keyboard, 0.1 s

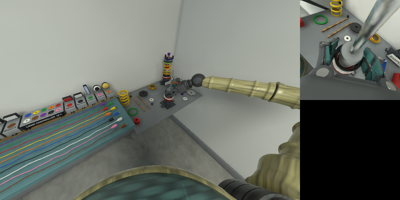R 152 489 642, -70 64 32, 41 -1 91, 73. Base. Camera 1344, 0 67 74, 100 0 0

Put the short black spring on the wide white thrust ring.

> f3 x12
